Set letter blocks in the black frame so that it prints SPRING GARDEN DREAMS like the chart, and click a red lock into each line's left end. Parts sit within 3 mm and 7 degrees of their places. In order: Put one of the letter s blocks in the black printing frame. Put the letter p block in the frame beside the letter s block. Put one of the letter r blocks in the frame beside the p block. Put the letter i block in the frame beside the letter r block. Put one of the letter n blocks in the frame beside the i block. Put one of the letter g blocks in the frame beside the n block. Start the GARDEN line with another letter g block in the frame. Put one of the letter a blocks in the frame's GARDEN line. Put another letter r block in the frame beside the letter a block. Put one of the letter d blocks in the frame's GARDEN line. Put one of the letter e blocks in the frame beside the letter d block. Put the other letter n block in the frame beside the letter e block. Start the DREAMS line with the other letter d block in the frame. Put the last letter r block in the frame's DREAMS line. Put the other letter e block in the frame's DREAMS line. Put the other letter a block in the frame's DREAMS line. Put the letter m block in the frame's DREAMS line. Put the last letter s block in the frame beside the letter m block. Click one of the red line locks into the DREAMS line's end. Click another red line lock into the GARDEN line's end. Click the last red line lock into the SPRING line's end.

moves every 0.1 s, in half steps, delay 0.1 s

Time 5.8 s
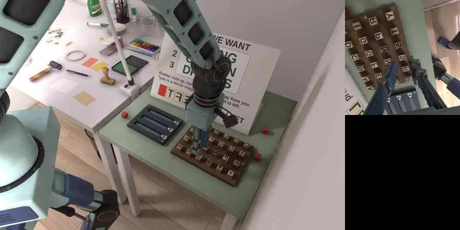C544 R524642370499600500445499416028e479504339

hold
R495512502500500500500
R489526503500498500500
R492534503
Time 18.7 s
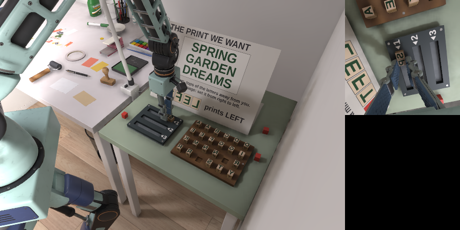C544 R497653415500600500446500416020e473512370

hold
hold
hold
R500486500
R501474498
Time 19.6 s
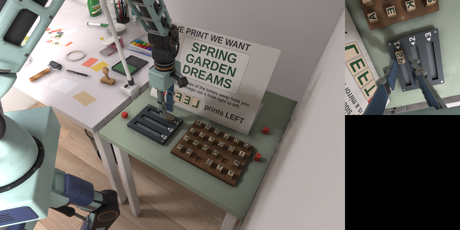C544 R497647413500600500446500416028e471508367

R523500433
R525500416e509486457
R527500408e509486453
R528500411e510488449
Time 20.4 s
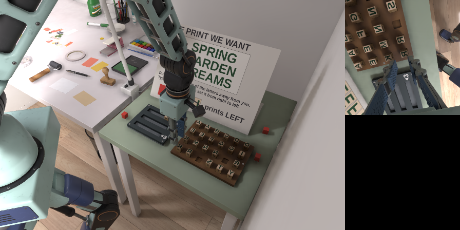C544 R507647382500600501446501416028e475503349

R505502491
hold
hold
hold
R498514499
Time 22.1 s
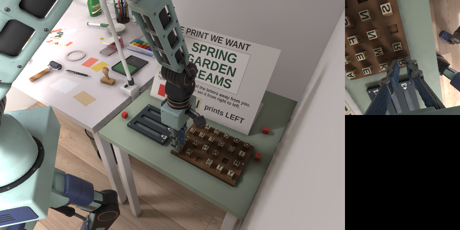C544 R508654380500600500446500416017e478506350

R500484500
R499468502
R497458505
R495458513
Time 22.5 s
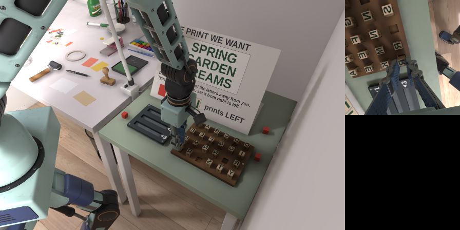C544 R508650380501600500446501416017e476504349

R488470532499500502500
R481484551
R472496576
R464500592
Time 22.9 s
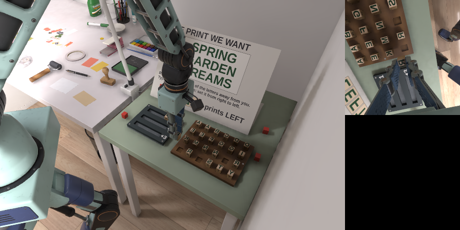C544 R505644387500600500446500416017e472501350

R460500599
R464500596
R469502583503500499500
R475506561
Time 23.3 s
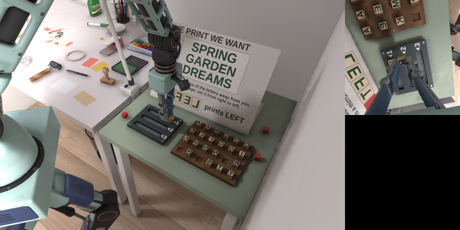C544 R497643407500600499446499416017e469504362

R484510539
R493510523
R497506510
hold
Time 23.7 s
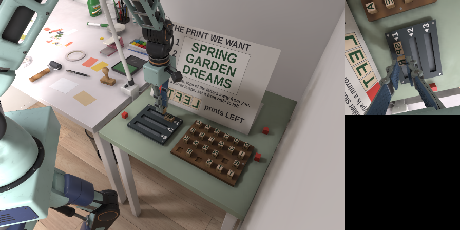C544 R493645417500600500446500416017e468506368

R500500500
hold
R500502500
R500512500
R501522498
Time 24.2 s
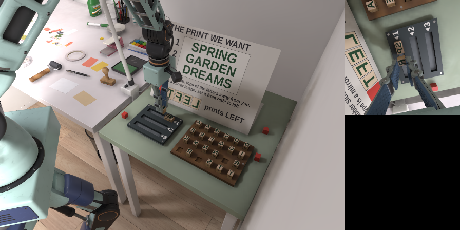C544 R493646417500600500446500416017e469507368

R503524499
R501524498
R500520500
R501516498
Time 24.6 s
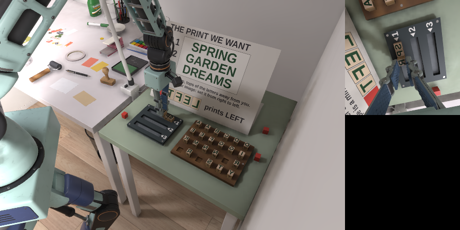C544 R493651417500600500446500416017e471510370

R503512499
R503508499
R500504500
hold
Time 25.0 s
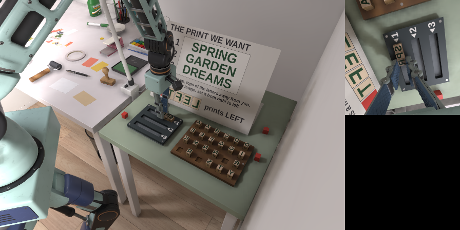C544 R493653417500600500446500416017e472511372

hold
hold
R500500500500500500511
hold
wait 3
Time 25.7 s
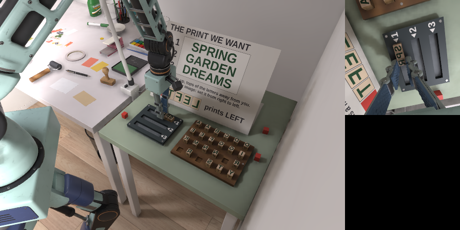C544 R493653417500600500446500416017e471511372

hold
hold
hold
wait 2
R500486500e491492500
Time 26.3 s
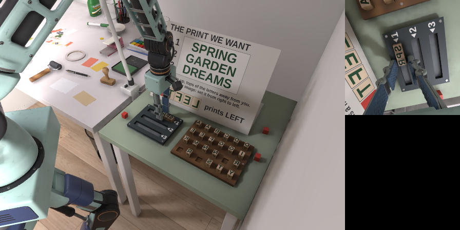C544 R493653417500600500446500416028e471511372

R501472498
R506466497
R514470489498500499500
R534482477
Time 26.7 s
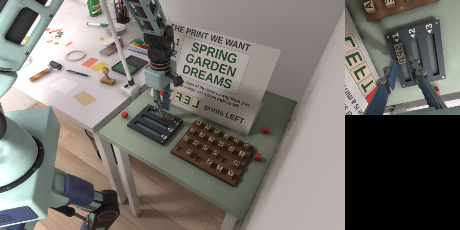C544 R494648416500600500446501416028e469508370

R553494462498500499500
R579500444496500498500
R595500434497500496500
R603500427497500496500
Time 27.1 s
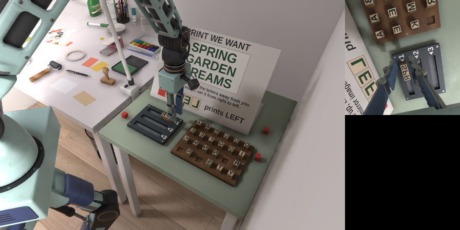C544 R508646407502600499446500416028e473508364

R607500423497500496500
R606500424497500494500
R606502426
R605500428498500495500
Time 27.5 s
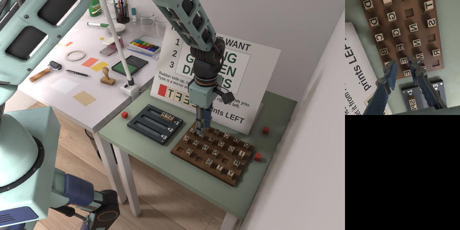C544 R531646391505600497446500416028e482512354

R603500427497500494500
R585500440
R567502453497500496500
R541504472497500496500
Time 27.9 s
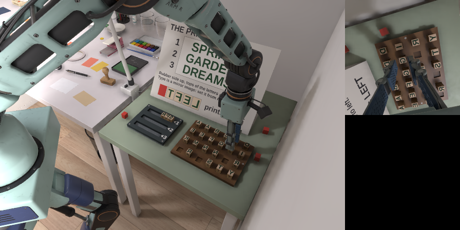C544 R552646377507600495446500416028e490519346

R522504484
R508502493
hold
hold
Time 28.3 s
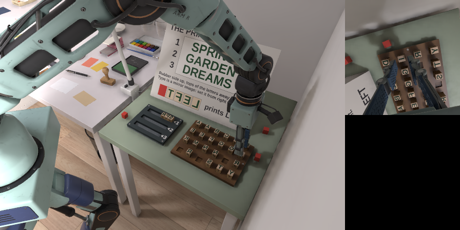C544 R557647374508599494446500416028e492522344

hold
hold
R502516501
R501530503
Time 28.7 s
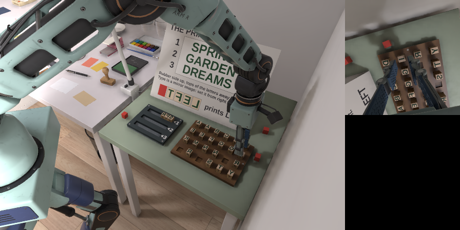C544 R557647374509599494446500416028e492521344

R501530503
R502520501
R501512498
R500506500
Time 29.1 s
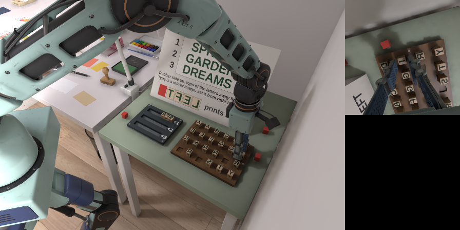C544 R557653374508599494446500416028e494525345

hold
hold
R501500498500500500472
hold
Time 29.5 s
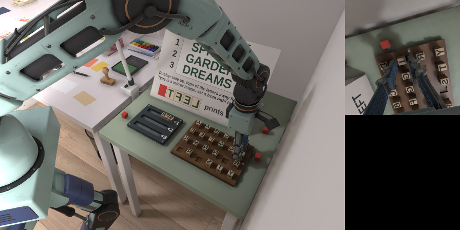C544 R557654374509599494446500416028e494526345

R500500500
hold
hold
hold
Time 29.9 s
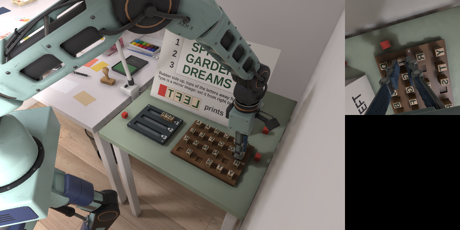C544 R557654374509599494446500416017e494526345

R500484500
R498468499
R494458503
R486458511
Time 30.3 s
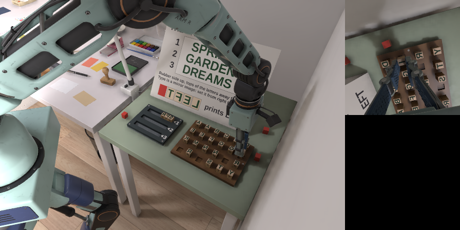C544 R556649374509599494446500416017e493523345

R470470523
R451484533
R430494549e466468536
R414498562
